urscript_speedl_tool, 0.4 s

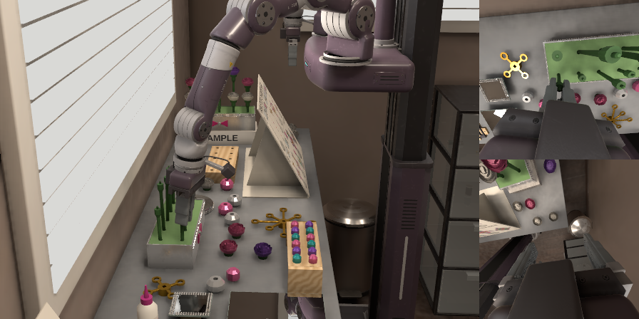R 191 468 2271, 0 100 0, 6 0 100, 94. L -126 622 1280, -12 99 4, 31 0 95, 13. Base. Camera 741, 0 35 94, 100 0 0

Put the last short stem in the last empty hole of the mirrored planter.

speedl(in_tool([0.001, 0.000, 0.000, 0.00, 0.00, 0.00]), a=5) # right
rq_move(0) # right
speedl(in_tool([-0.008, 0.000, 0.072, 0.00, -0.01, 0.00]), a=5) # left
rq_move(254) # left
set_base([0.000, 0.000, 0.000])
